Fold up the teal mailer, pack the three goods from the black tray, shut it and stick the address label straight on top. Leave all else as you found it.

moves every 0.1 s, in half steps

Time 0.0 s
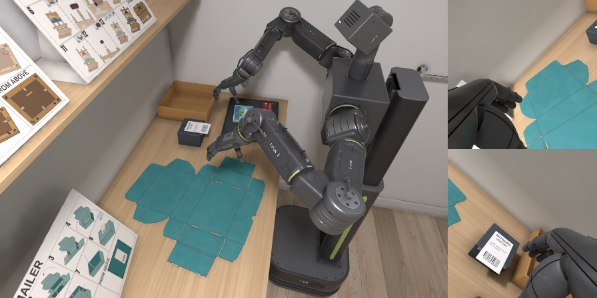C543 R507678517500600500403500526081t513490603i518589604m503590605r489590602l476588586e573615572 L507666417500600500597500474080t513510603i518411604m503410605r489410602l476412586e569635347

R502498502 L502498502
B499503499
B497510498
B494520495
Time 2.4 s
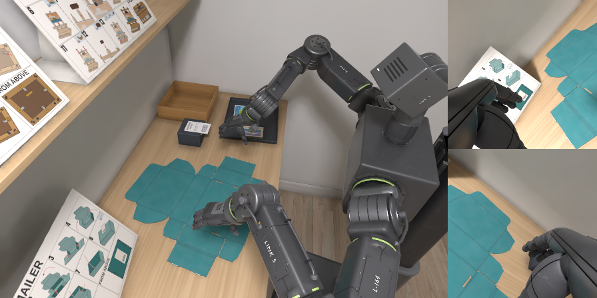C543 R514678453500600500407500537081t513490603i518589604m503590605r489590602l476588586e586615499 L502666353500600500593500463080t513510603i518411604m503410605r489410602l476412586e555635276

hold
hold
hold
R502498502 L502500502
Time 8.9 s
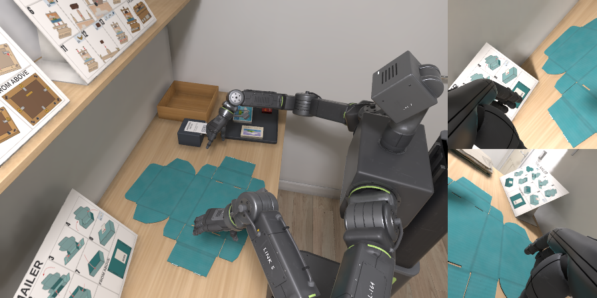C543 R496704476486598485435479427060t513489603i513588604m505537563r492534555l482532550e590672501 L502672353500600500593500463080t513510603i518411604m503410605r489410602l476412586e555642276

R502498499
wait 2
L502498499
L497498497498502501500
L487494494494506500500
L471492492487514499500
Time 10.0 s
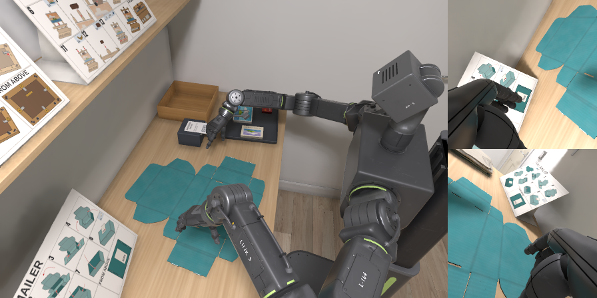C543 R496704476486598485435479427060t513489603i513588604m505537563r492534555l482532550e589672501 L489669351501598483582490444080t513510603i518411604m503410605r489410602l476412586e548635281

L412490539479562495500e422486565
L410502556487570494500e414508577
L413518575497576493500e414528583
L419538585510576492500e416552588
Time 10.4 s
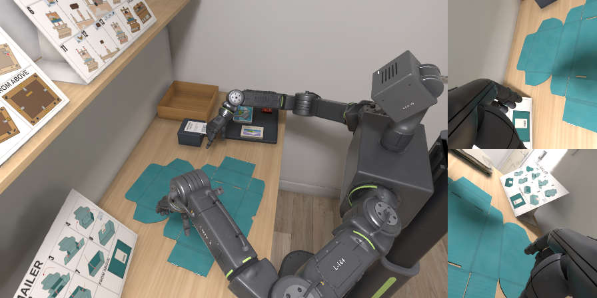C543 R496704476486598485435479427060t513489603i513588604m505537563r492534555l482532550e589672501 L473670361497597476552481417080t513510603i518411604m503410605r489410602l476412586e534635293

L429558592520574492500e425572589
Re497498499 L439578590529568493500e438588589
L450594582538560494500e453598583
L462606568543550494500e469604574
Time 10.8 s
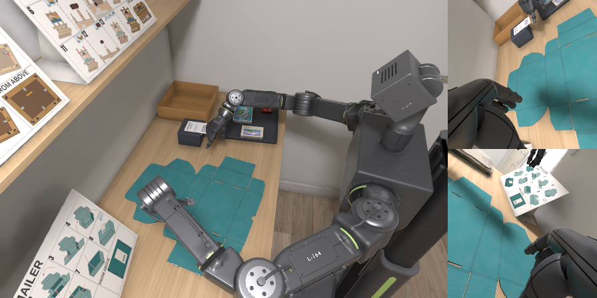C543 R496704476486598485435479427060t513489603i513588604m505537563r492534555l482532550e590672501 L463683376496600495514495401080t513510603i518411604m503410605r489410602l476412586e523648308

L474608555542538497500e482602565
L486604540538526498500e493592552
L494590528532518498500e501578542
L500568517523510498500
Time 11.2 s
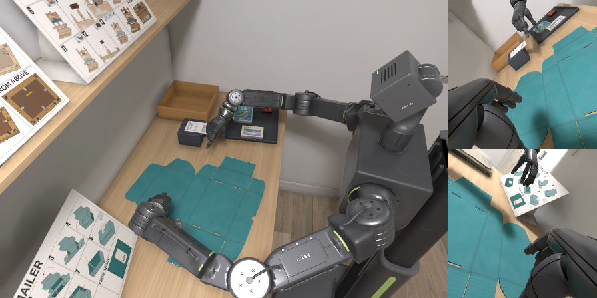C543 R496704476486598485435479427060t513489603i513588604m505537563r492534555l482532550e590671502 L460700384500599516498516401080t513510603i518411604m503410605r489410602l476412586e521664317

L502542510514504499500
hold
hold
hold
L504498499
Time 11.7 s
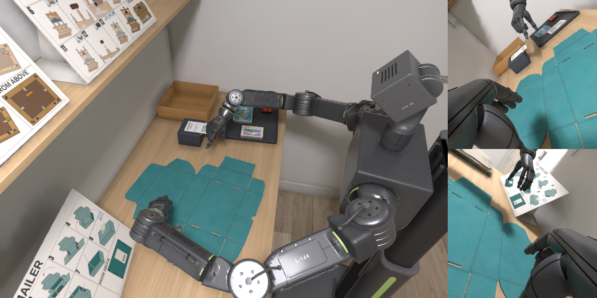C543 R496704476486598485435479427060t513489603i513588604m505537563r492534555l482532550e590671502 L460704385501598521498521402080t513510603i518411604m503410605r489410602l476412586e522668319

hold
R499510498 L501510504
R490542491 L499542513
R482574486 L499574524
R475594480 L497592531500502500500
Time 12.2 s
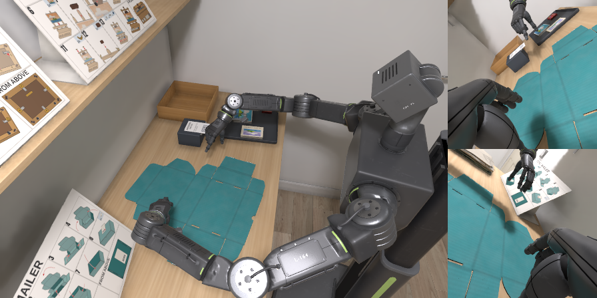C543 R495710475486598484435479427060t513489603i513588604m505537563r492534555l482532550e588674499 L460710387501598521498521402080t513510603i518411604m503410605r489410602l476412586e522671322

R475598480 L496598534
R474600478 L498600533
R479586480 L501586530
R489556487 L503556518
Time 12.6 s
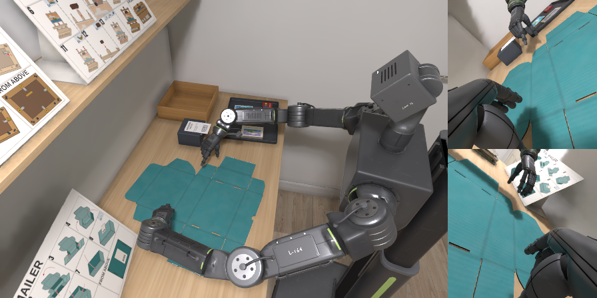C543 R490727471487598484435479427060t513489603i513588604m505537563r492534555l482532550e582680491 L459727393501598521497521402080t513510603i518411604m503410605r489410602l476412586e522677332

hold
R501506497
hold
hold
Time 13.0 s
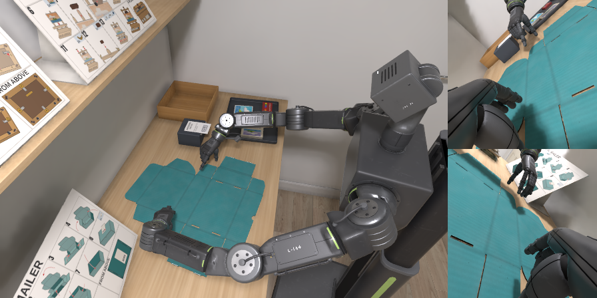C543 R489730471486598484435479427060t513489603i513588604m505537563r492534555l482532550e581681489 L459730394501598521497521402080t513510603i518411604m503410605r489410602l476412586e522678335

hold
hold
L504496500
L504494500
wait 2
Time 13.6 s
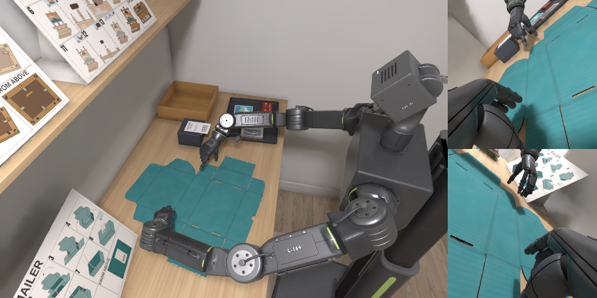C543 R489730471486598485435479427060t513489603i513588604m505537563r492534555l482532550e581681489 L459730394501598521497521402080t513510603i518411604m503410605r489410602l476412586e522678334

hold
R502516499 L504516499
R499532498 L503532497
R501536497 L506536498
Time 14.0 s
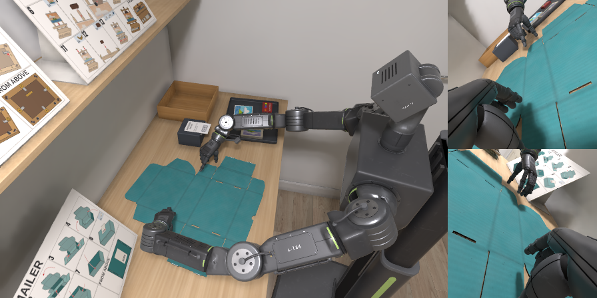C543 R489733471486598484435479427060t513489603i513588604m505537563r492534555l482532550e581682488 L459733394501598521497521402080t513510603i518411604m503410605r489410602l476412586e522678336

R502530495 L506530500
R507516491 L514516503
R511508485 L521506505
R516506481 L526504505
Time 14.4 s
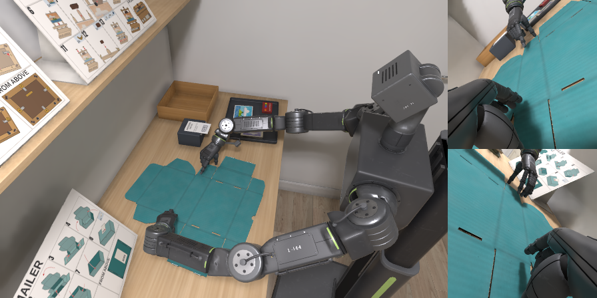C543 R489736469486598485435480427062t509488602i513588604m505537563r492534555l482532550e580683486 L460736394501598521497521402080t511512603i518411604m503410605r489410602l476412586e523680336

R516506481t504502501 L526502505
R518504486498500501500 L524502506t503498501
R523504493t507504502 L526502505t504498501e509506475
R534504500t508504502 L534502506e510508466
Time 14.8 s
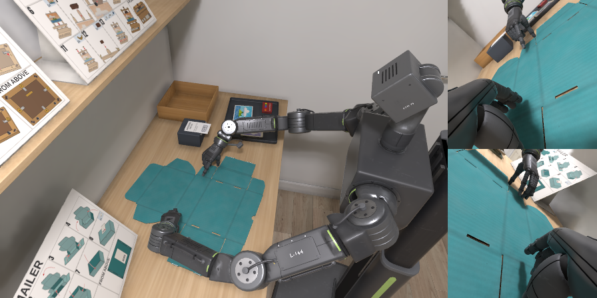C543 R492736467486598486435480426061t509488603i513588604m505537563r492534555l482532550e583685488 L464736395500598520497520402080t510512603i518411604m503410605r489410602l476412586e524682331

R548504507t508504502 L549502509t505497501e517510455
R562506510t509502501 L563502512
R573506512e567508545 L572502515t506496502
R579506514 L577502515502500499500
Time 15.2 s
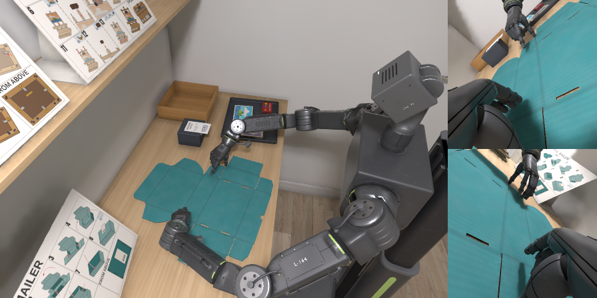C543 R502735469486598486435480427058t513492604i513588604m505537563r492534555l482532550e593686495 L474736397500598520497520402080t512513602i518411604m503410605r489410602l476412586e527683322

R579508514t506499500 L579502514
R573508512 L572502515t505495502
R566508511t505498500 L565502513
R550506508 L551502510t504495502
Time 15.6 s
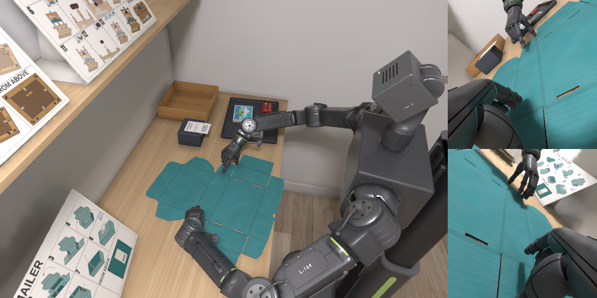C543 R513736471486598486435480427059t514490604i513588604m505537563r492534555l482532550e604686502 L485736399500598520497520402080t513512603i518411604m503410605r489410602l476412586e531684315

R536506505t504498500 L535502508
R522506502 L522502507
R511506502t503499500 L511502502
R503498507t503499500 L499496498
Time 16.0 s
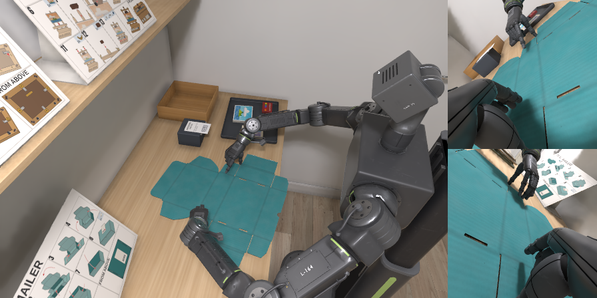C543 R516736471486598485435480427060t514490603i513588604m505537563r492534555l482532550e608686503 L488736399500598520496520402080t513511603i518411604m503410605r489410602l476412586e532684313

R496490512t502499500 L490488497t503495502
R493472516 L485470495
R493458516t499499500 L485458495t500498501
R495464510t497500500 L490462495t497503499
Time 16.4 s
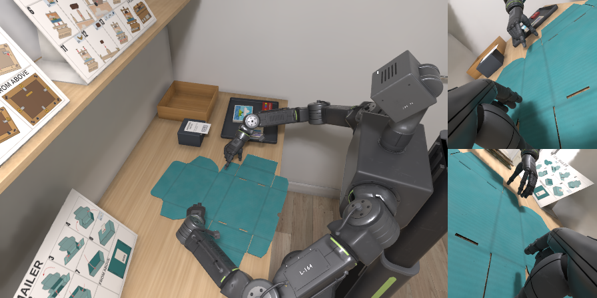C543 R515731474486598485435479427061t516489603i513588604m505537563r492534555l482532550e608685504 L485731399500598521497521402080t516506605i518411604m503410605r489410602l476412586e531683313

R500478504t497501500
Rt497501500 Lt497504499
L502498499
hold
hold
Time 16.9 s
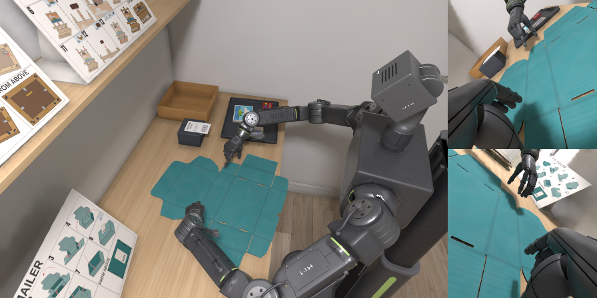C543 R515730475486598484435479427060t513490603i513588604m505537563r492534555l482532550e608684505 L485729399501598521497521402080t513510603i518411604m503410605r489410602l476412586e531682313

hold
hold
L501500497
hold
L502500499
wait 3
R502496499 L502496499
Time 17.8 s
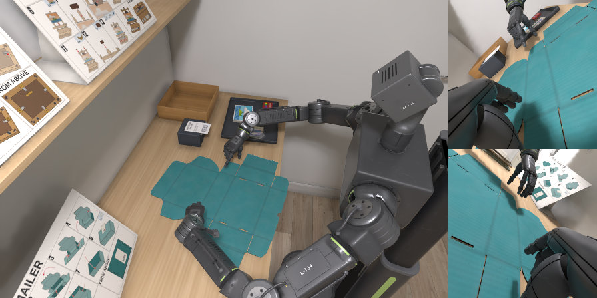C543 R515730475486598484435479427060t513490603i513588604m505537563r492534555l482532550e608684505 L485730398501598521497521402080t513511603i518411604m503410605r489410602l476412586e531682313

R502486499e496486500 L502486499e496484501
R502472499e496470500 L502472499e496470501
R502456499e496456500 L502456499e497456503
R502442499e496448500 L502442499e498448501
